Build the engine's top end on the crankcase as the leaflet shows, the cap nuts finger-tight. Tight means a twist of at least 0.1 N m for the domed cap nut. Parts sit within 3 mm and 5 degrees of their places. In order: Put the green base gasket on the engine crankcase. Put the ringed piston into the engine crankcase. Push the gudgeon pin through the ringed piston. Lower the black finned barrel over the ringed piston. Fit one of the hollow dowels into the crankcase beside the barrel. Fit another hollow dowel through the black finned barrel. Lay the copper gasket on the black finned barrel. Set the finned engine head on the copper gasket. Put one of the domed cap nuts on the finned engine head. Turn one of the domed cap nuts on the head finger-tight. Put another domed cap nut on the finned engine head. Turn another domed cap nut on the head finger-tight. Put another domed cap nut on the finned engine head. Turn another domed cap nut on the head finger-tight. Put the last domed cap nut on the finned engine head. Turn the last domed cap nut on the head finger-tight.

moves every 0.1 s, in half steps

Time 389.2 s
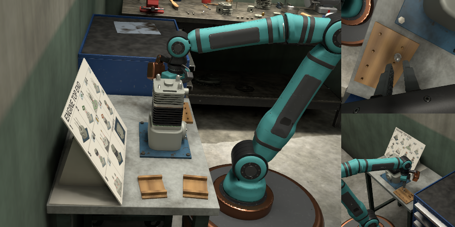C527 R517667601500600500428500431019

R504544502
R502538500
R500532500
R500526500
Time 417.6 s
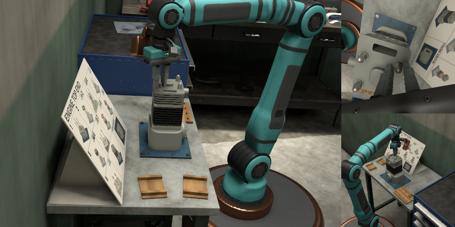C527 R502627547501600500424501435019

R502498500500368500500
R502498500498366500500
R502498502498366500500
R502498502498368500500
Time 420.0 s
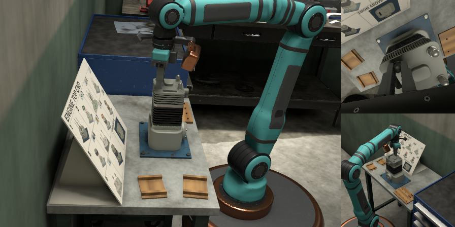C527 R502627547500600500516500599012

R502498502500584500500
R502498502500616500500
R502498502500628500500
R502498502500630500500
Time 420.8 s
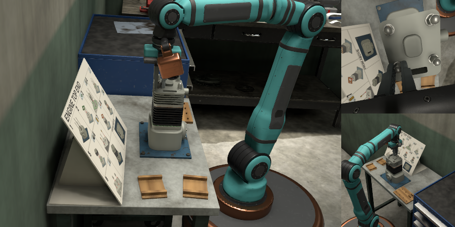C527 R502627547500600500600500498012

R502498504500630500500
R504498504500630500500
R504498504500630500500
R504498504500630500500
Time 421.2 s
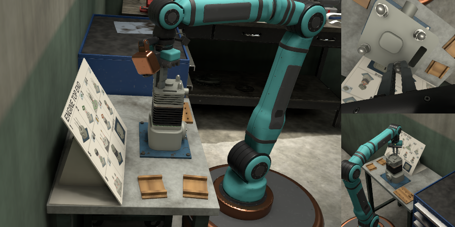C527 R502627547500600500568500426012

R504498502500630500500
R504498502500630500500
R504498502500630500500
R504498502500630500500
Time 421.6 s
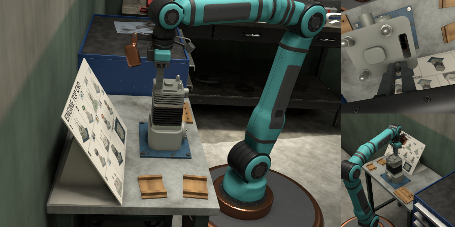C527 R502627547500600500493500400012

R506498502500630500500
R506498502500630500500
R506498500500630500500
R504498500500630500500
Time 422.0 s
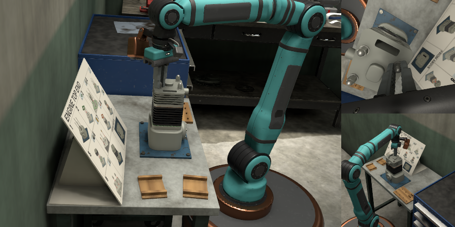C527 R502627547499600500423500437012

R504498500500626500500
R504498500500590498500
R504498500500548498500
hold
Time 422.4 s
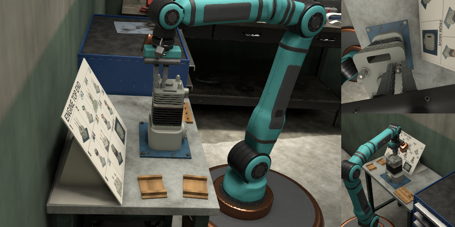C527 R502627547500600500401500490013

R504498502500504500500
hold
R504498502500502500510
R504498502500502500506
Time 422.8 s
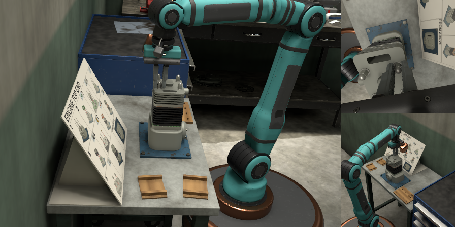C527 R502627547500600500400500491023

hold
hold
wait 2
R502474500500498500500
R502448502498492502500
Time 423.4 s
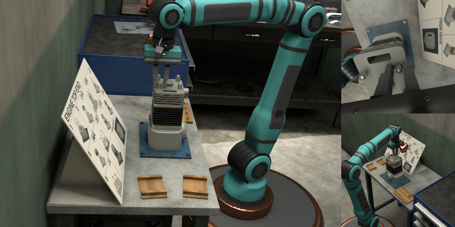C527 R502626547500600500400500492019

R512424507497468514500
R525418517493440524520
R542428528494418536500
R550448535498410542539
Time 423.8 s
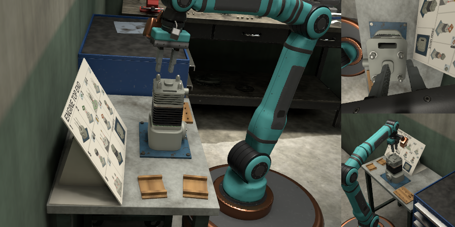C527 R505613549488599495408487462040

R558468539505408546500
R564478540509410548500
R569484544513414547500
R573488548515424545500
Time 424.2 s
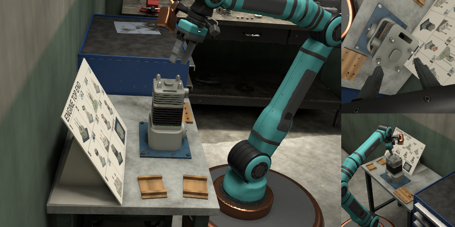C527 R516608556465593486450469419060

R567490542514442535500
R556492533511464523500
R531494516507482512500
R512496507
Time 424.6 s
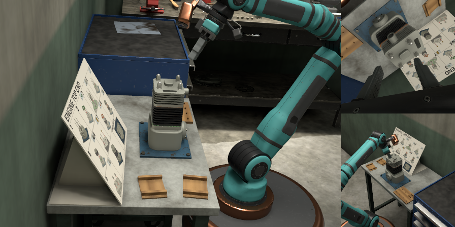C527 R527606563454587481481470407060

hold
hold
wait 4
R498500498
hold
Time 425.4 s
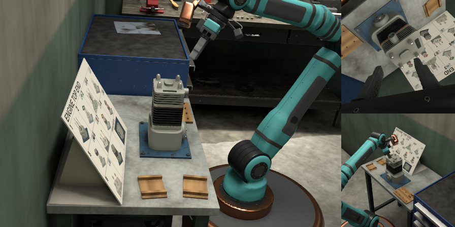C527 R527606563454587481481470407060

hold
hold
hold
hold
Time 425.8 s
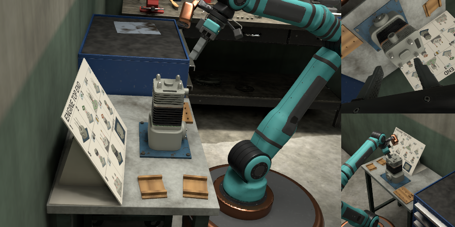C527 R527607563454587481481470407060

hold
hold
hold
hold
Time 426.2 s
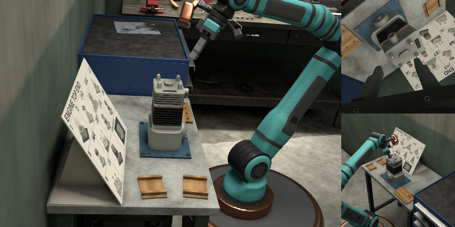C527 R527607563454587481481470407060

done
